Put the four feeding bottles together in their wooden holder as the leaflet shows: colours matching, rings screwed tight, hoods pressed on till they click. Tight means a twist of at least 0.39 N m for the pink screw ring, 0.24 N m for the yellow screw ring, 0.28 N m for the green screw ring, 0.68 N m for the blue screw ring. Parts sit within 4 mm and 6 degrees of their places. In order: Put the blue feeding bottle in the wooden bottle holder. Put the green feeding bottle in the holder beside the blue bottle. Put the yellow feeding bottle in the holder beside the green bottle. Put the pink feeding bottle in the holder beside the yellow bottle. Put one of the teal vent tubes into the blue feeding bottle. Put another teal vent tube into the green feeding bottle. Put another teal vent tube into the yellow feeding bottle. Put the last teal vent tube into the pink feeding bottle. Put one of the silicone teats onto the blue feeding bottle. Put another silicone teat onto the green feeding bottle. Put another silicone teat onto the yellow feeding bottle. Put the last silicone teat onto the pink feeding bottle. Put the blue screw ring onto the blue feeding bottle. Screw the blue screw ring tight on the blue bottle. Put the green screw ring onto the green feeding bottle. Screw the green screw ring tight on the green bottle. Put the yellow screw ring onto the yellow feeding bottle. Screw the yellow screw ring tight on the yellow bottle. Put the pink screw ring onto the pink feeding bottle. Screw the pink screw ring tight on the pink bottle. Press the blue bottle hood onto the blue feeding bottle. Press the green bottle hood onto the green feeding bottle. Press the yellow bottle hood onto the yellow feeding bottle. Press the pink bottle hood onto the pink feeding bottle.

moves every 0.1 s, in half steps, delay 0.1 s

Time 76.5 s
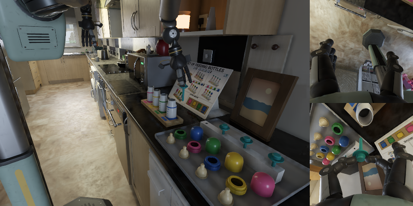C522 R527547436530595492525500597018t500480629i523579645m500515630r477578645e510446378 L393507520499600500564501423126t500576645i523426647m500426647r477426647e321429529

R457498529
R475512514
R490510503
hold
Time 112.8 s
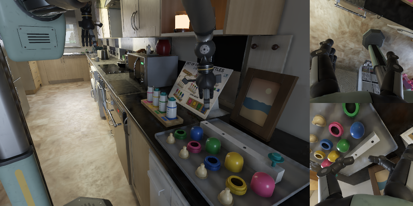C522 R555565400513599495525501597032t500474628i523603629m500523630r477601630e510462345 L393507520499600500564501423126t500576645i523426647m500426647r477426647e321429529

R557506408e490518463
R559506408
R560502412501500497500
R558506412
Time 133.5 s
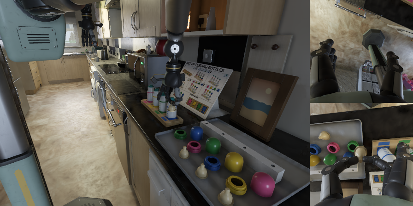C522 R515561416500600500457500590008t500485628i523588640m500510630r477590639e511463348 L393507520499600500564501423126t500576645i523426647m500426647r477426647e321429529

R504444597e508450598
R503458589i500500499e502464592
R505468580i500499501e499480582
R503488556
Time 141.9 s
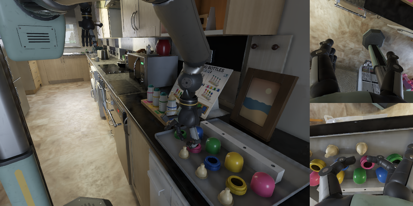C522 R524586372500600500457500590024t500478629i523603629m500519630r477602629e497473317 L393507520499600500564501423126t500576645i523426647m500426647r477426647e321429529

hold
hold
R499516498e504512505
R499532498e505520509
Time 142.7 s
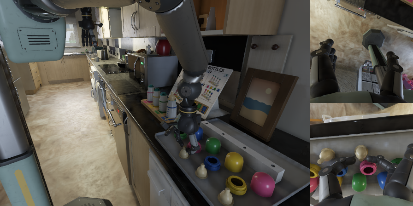C522 R524594372500600500457500590024t500478629i523603629m500519630r477602629e499476319 L393507520499600500564501423126t500576645i523426647m500426647r477426647e321430528

hold
hold
hold
hold
hold
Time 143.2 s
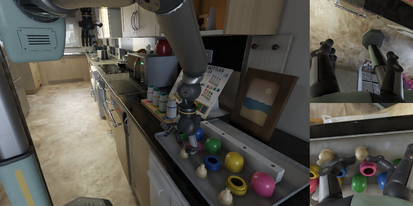C522 R524594372500600500457500590024t500478629i523603629m500519630r477602629e499476319 L393507520499600500564501423126t500576645i523426647m500426647r477426647e321430528

R500498500502498499500t500504500m500497500
Rt500505500m500495500
R497498499499500498500t500505500
R497498499t500504500m500495500
Rt500503500m500495500
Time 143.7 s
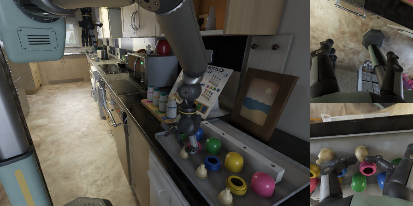C522 R524594372501600500457500590015t500482629i523603629m500515630r477602629e499476319 L393507520499600500564501423126t500576645i523426647m500426647r477426647e321430529

Rt500503500m500495500
Rt500503500m500495500
Rt500499500m500499500
Rt500501498i500498502m500497498r500498502
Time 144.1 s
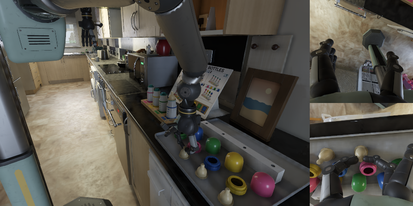C522 R525594372501600500457500590009t500484630i523603629m500511631r477602629e499476319 L393507520499600500564501423126t500576645i523426647m500426647r477426647e321430529

Ri500494505r500495504
R498496501t500503498m500495497r500494505
R496480506i500494505m500496498r500494505
R492462513i500494505r500494505
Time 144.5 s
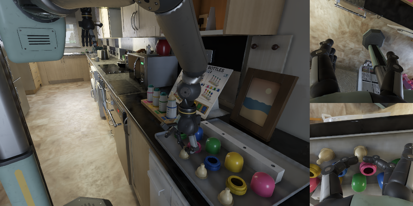C522 R524593372500600500457500590008t500484628i523597633m500510630r477598633e498476318 L393507520499600500564501423126t500576645i523426647m500426647r477426647e321430529

R480448536i500494505r500494504
R471442560i500497502r500498502
R466442576501500502500i500500499
R466446582i500501499r500498501
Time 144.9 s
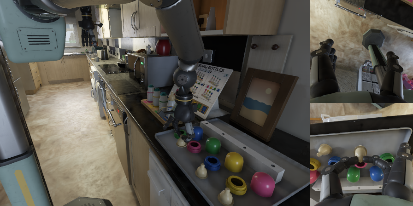C522 R520582382501600500456500590008t500485628i523591638m500510630r477592637e500473321 L393507520499600500564501423126t500576645i523426647m500426647r477426647e321429528

R467450586r500499501
R469452586e535482569
R469452588r500499501e531478576
R469454588r500501499e528480581
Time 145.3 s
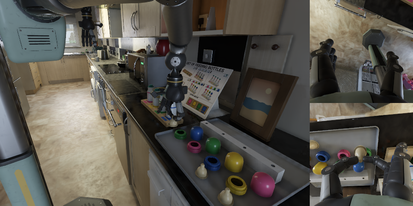C522 R514571401500600500456500590008t500485628i523590640m500510630r477592638e507470335 L393507520499600500564501423126t500576645i523426647m500426647r477426647e321429528

R472456589
R475456592e521470592
R477458591e515458598
R480458595e508448598
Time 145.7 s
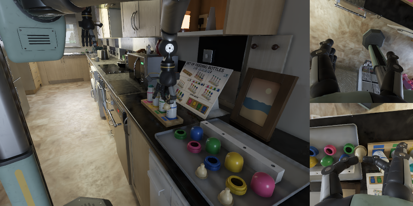C522 R508562420500600500456500590008t500485628i523590640m500510630r477590639e512463354 L393507520499600500564501423126t500576645i523426647m500426647r477426647e321430528

R484460595e501454596
R489462592
R492466593503502501500e489472592
R498470593e483466592
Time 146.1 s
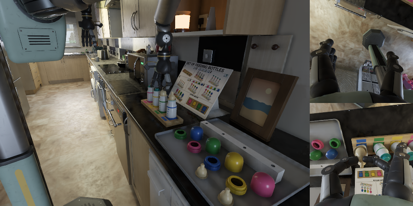C522 R506554441500600500457500590008t500485628i523590640m500510630r477590640e512455375 L393507520499600500564501423126t500576645i523426647m500426647r477426647e321430528

R504478585502500499500e481474584
R508488571e483494571
R510500549
R509508527
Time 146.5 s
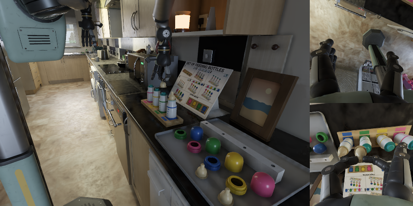C522 R507550459500600500457500590008t500485628i523590640m500510630r477590640e508452390 L393507520499600500564501423126t500576645i523426647m500426647r477426647e321429528

R504506507
R501502497
hold
hold
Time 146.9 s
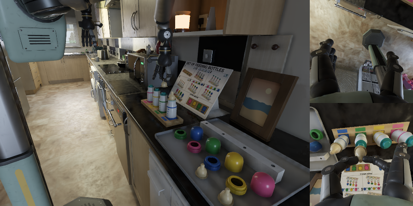C522 R508552461500600500457500590008t500485628i523590640m500510630r477590640e508453391 L393507520499600500564501423126t500576645i523426647m500426647r477426647e321430528

hold
hold
hold
hold
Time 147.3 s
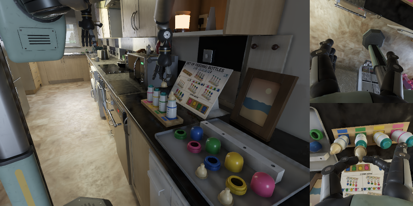C522 R508552461500600500457500590008t500485628i523590640m500510630r477590640e508453391 L393507520499600500564500423126t500576645i523426647m500426647r477426647e321430528

R500498494
hold
hold
hold
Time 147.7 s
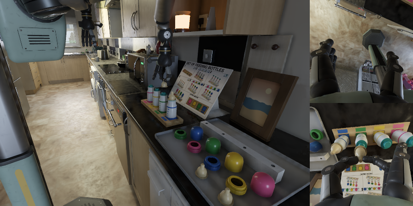C522 R508552461500600501457500590008t500485628i523590640m500510630r477590640e508453391 L393507520499600500564501423126t500576645i523426647m500426647r477426647e321430528

R497516499502500499500
R496532501504500501500
R497534499
R499528498
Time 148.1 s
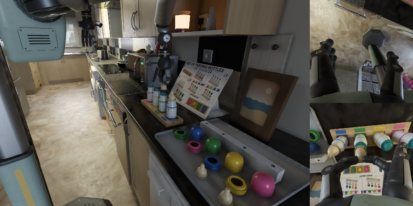C522 R508557461500600502457498590008t500485628i523590640m500510630r477590640e509456391 L393507520499600500564501423126t500576645i523426647m500426647r477426647e321430528

R499516496
hold
hold
hold
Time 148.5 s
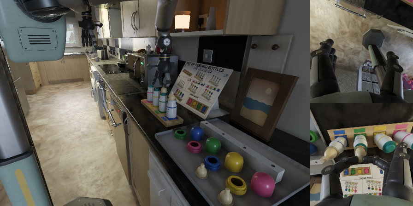C522 R508559461500600502457498590008t500485628i523590640m500510630r477590640e509458391 L393507520499600500564501423126t500576645i523426647m500426647r477426647e321430528

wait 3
R499500498
R499502498502500499500
R499506498
R499508498
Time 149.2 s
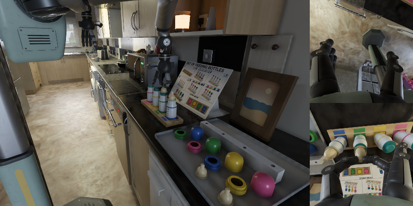C522 R508560461500600503457497590008t500485628i523590640m500510630r477590640e509458391 L393507520499600500564501423126t500576645i523426647m500426647r477426647e321430528

R499510496
R499510496
R499510496
R499512496
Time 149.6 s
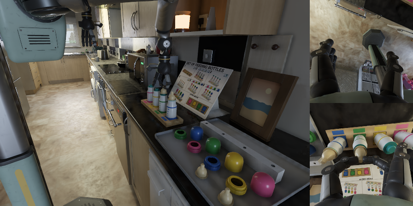C522 R508562462500600503457497590008t500485628i523590640m500510630r477590640e509460391 L393507520499600500564501423126t500576645i523426647m500426647r477426647e321430528

R501510497
R501510497
hold
Rt500501501m500496498
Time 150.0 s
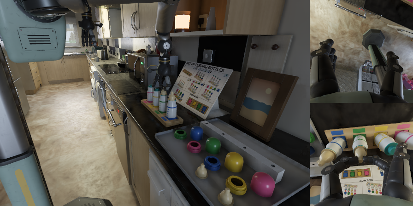C522 R508564462500600503457497590007t500485627i523590640m500510629r477590640e509461392 L393507520500600500564501423126t500576645i523426647m500426647r477426647e321430529

hold
hold
R499502496i500503498m500497500r500503498
R499498496t500501500i500501499m500499500r500501499
Rt500500499i500501500m500501500r500501500
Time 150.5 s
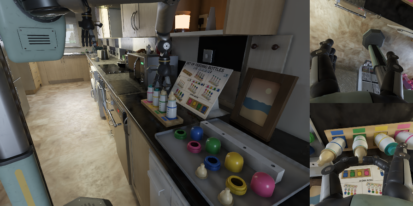C522 R508563462500600503457497590007t500485628i523590639m500510629r477590639e509460392 L393507520499600500564501423126t500576645i523426647m500426647r477426647e321430529

Rt500499499r500499501
R499498496i500499501m500501500
Rt500498500i500499501m500501500
Rt500496501m500503500
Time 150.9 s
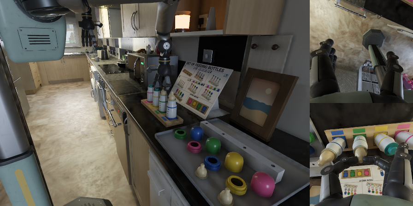C522 R508563462500600503457497590010t500484627i523590640m500511629r477590640e509460392 L393507520499600500564501423126t500576645i523426647m500426647r477426647e321430528

Rt500493501i500505496m500509500r500505496
Rt500494501i500509493m500508501r500508494
Rt500497501r500510492
R499496498i500506495r500509493
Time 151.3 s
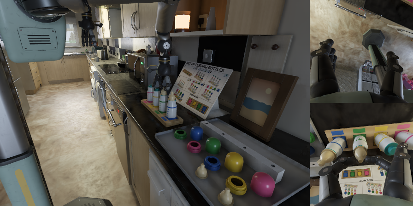C522 R508563462500600503457497590023t500478628i523592638m500519630r477595636e509460392 L393507520499600500564501423126t500576645i523426647m500426647r477426647e321430528

R499482496i500504497r500506495
R496470493i500504497
R487474473e503480478
R477486447i500504496r500501499
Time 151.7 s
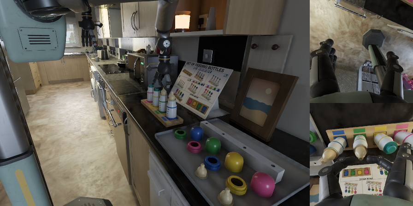C522 R507559461500600503457497590024t500478629i523596635m500520630r477602630e510457389 L393507520499600500564501423126t500576645i523426647m500426647r477426647e321430528

R474500420i500504496
R478506400
R487512393i500507494
R495514392498500501500i500508493e505502412
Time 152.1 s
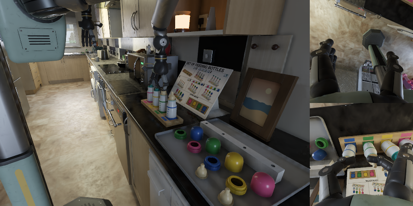C522 R502560443501600504457497590024t500478629i523597634m500520630r477602630e512458371 L393507520500600500564500423126t500576645i523426647m500426647r477426647e321430528

R503516392i500506494
R510516394i500502498
R516520392498500501500
R521518397498500501500
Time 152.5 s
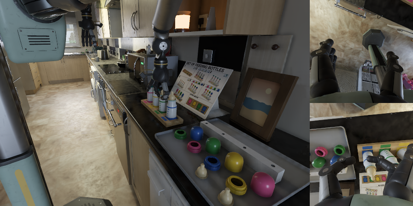C522 R503563419500600503457497590024t500478629i523603629m500520630r477601630e511460348 L393507520500600500564500423126t500576645i523426647m500426647r477426647e321430528

R526520397
R528522397498500501500
R532522397497500499500
R537522400497500499500
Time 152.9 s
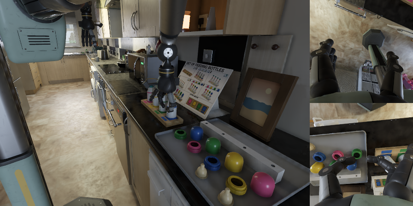C522 R509568397500600502457498590024t500478629i523603629m500520630r477601630e503466327 L393507520499600500564500423126t500576645i523426647m500426647r477426647e321430528

R540522403
R541524405497500499500
R545526404
R548526407
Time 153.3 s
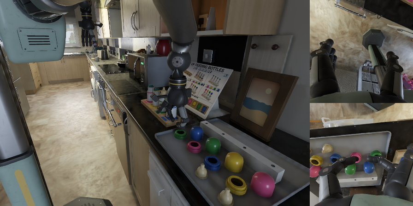C522 R518574376500600501457499590024t500478629i523603629m500520630r477601630e494471312 L393507520499600500564501423126t500576645i523426647m500426647r477426647e321430528

R551528410
R550530415497500499500
R545532425
R539530439
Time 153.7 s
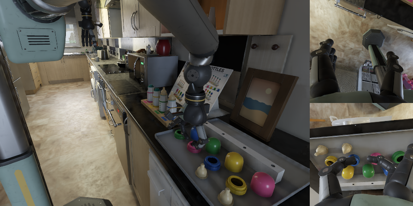C522 R530581357500600500457499590024t500478629i523603629m500520630r477601630e489473306 L393507520499600500564501423126t500576645i523426647m500426647r477426647e321430528

R526526458
R514522477
R505512490
hold
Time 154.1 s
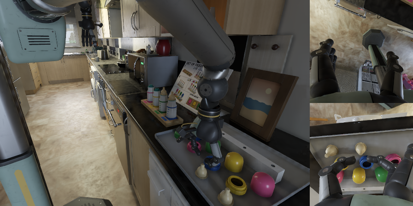C522 R535587349500600500457500590024t500478629i523603629m500520630r477601630e489474307 L393507520499600500564501423126t500576645i523426647m500426647r477426647e321430528

hold
hold
hold
R497498503
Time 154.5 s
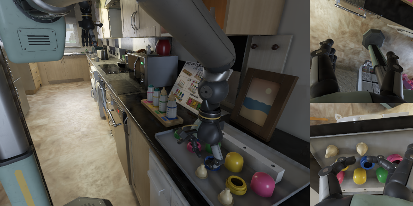C522 R535587349500600500457500590024t500478629i523603629m500520630r477601630e489474307 L393507520499600500564501423126t500576645i523426647m500426647r477426647e321430528

hold
R497496503
R496496501
hold
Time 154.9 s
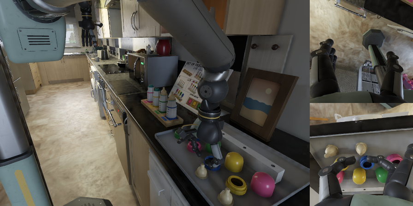C522 R535587350500600500457500590024t500478629i523603629m500520630r477601630e489474307 L393507520499600500564501423126t500576645i523426647m500426647r477426647e321430528

hold
R497516499
R499532498
R500532500
R498524501
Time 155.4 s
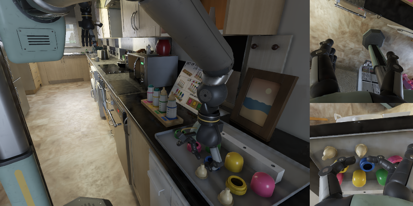C522 R535591350500600500457500590024t500478629i523603629m500520630r477601630e492474310 L393507520499600500564501423126t500576645i523426647m500426647r477426647e321430528

R497512499
R497502499
hold
hold
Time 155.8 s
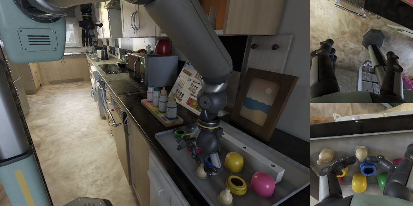C522 R535594350500600500457500590024t500478629i523603629m500520630r477601630e492475310 L393507520499600500564501423126t500576645i523426647m500426647r477426647e321430528

hold
hold
hold
Rt500504500m500497500
R498498501497500499500t500505500m500496500
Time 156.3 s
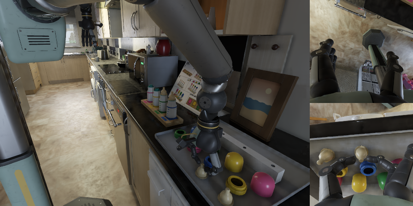C522 R535594350500600500457500590024t500478629i523603629m500520630r477601630e492475310 L393507520499600500564501423126t500576645i523426647m500426647r477426647e321430528

Rt500505500m500496500
R498498501500500500500t500504500m500496500
Rt500503500m500496500
Rt500503500m500496500
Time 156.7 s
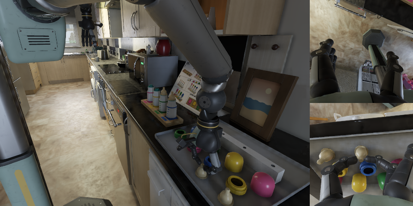C522 R535594350500600499457501590015t500483629i523603629m500515630r477601630e493475311 L393507520499600500564501423126t500576645i523426647m500426647r477426647e321430528

Rt500503500m500496501
Rt500504500m500496501
Rt500500499m500499499
Rt500501498i500496503m500496497r500499501
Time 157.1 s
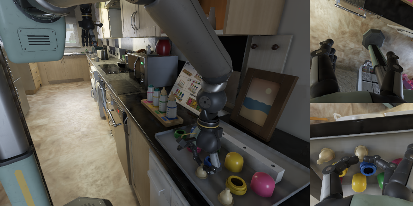C522 R535594350500600500457501590009t500485630i523603629m500512631r477601630e493475311 L393507520499600500564501423126t500576645i523426647m500426647r477426647e321430528

R496494501i500494505r500496503
R494480508t500503499i500494505m500496498r500495504
R489464518i500494505r500495504
R476454543i500494505r500494505
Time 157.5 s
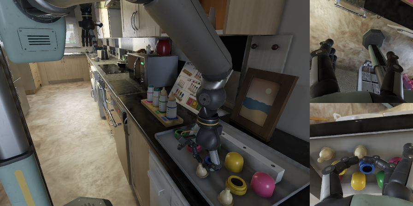C522 R535590352500600500457500590006t500486628i523596634m500510629r477597634e492474309 L393507520499600500564501423126t500576645i523426647m500426647r477426647e321430528

R466450570i500493505
R459450587i500496503m500498500r500498501
R458454591i500499501r500502499
R458456598i500499500
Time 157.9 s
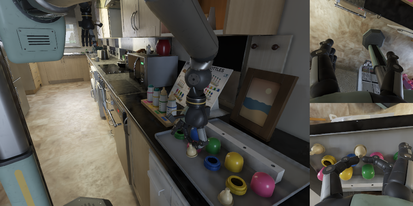C522 R527580369501600499457501590006t500486629i523591638m500510630r477591638e494472313 L393507520499600500564501423126t500576645i523426647m500426647r477426647e321430528

R458460598501500502500t500502499i500501499m500497499
R458462598i500502498
R459462595i500500499
R460462597r500503498
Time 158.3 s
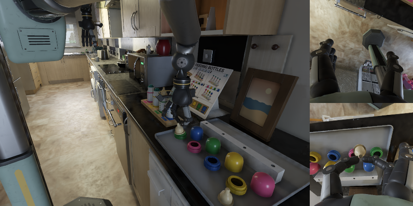C522 R518571390500600499457501590005t500486629i523592637m500509630r477593637e503470325 L393507520499600500564501423126t500576645i523426647m500426647r477426647e321430528

R462462598i500499501
R463464596
R463464600e529478598
R465466600e524466601
